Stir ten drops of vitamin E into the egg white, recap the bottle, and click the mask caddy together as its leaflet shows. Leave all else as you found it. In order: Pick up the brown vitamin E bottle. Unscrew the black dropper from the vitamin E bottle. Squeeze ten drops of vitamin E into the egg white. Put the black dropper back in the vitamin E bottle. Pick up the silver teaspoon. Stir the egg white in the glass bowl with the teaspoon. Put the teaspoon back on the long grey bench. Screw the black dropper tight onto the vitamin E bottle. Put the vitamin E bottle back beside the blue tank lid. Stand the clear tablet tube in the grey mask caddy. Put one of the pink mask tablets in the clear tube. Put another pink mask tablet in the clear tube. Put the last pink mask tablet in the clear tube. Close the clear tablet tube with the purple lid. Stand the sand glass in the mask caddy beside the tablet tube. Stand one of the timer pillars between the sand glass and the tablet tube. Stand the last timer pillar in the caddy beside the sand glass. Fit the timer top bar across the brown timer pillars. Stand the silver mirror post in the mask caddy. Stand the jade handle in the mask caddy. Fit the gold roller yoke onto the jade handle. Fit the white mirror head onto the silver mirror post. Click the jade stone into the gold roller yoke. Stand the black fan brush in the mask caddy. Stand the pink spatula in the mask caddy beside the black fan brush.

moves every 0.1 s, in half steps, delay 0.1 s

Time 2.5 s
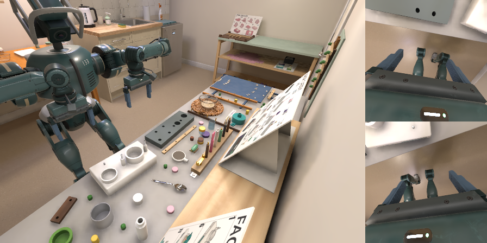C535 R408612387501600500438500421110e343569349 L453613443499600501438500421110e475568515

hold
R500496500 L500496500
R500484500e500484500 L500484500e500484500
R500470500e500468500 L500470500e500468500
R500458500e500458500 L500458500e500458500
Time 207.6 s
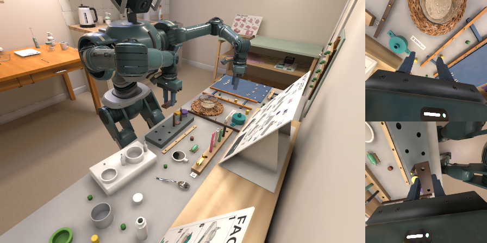C535 R489616448500600500417500556029e468540379 L575612494500600499507501600054e550547565

R526504495
R541508494
R550510493
R538516494
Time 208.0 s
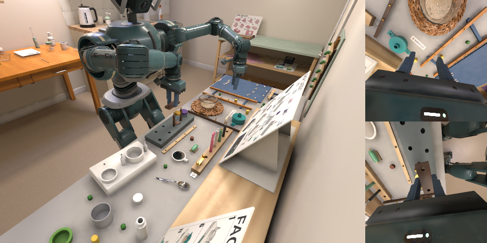C535 R494617447500600500417500556029e469542379 L575612494500600499507501600054e550547565

R518520497
R504512499
hold
R500500500
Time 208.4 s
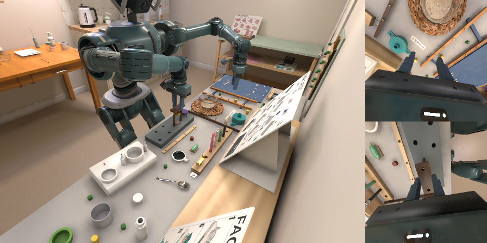C535 R499620446500600500417500556029e470544380 L575612494500600499507501600054e550547565

hold
hold
R500504500
R500510500
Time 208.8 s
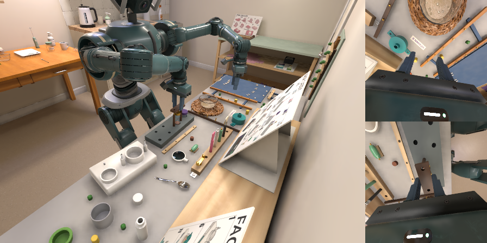C535 R499620446500600500417500556029e470544380 L575612494500600499507501600054e550547565

R500512500
R500510500
R500510500
R500512500
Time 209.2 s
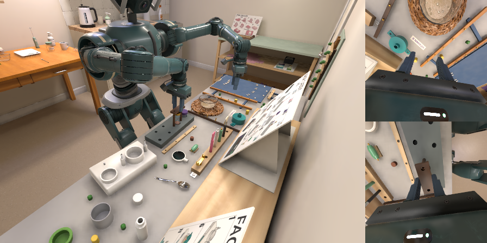C535 R499622446500600500417500556029e471546380 L575612494500600499507501600054e550547565

R500512500
R500512500
R500510500
hold
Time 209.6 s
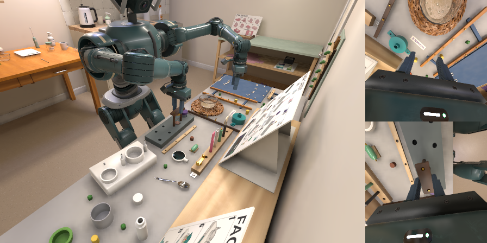C535 R499625446500600500417500556029e471547380 L575612494500600499507501600054e550547565

hold
R499504498
R499500498500500500514
Re501492504
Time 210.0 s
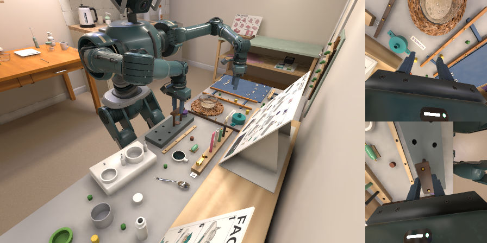C535 R499625446500600500417500556029e471547380 L575612494500600499507501600054e550547565

hold
hold
R500498500
R500486500
